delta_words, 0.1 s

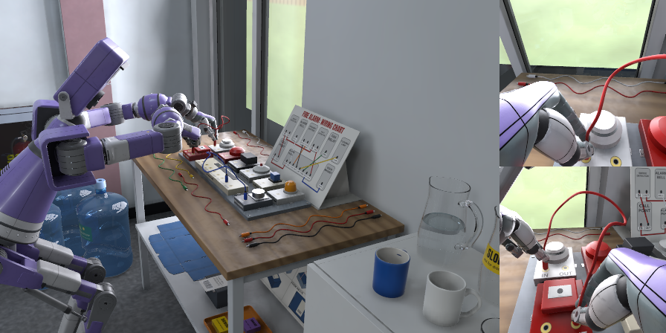R -240 670 1987, -1 86 50, 100 0 3, 0, tips 15 38 125, 16 54 126, 7 44 67, -10 41 59. L -155 672 2099, 39 87 -31, -62 0 -78, 0, tips 15 -38 124, 16 -54 125, 7 -43 68, -10 -41 60. Base. Camera 1552, 0 36 93, 100 -1 0

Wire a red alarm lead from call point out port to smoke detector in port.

R down 1 away 1 open 1t501514495i502486495m500500497r500501497 L right 0t501488496i502513495m500500497r500499497 B500500500
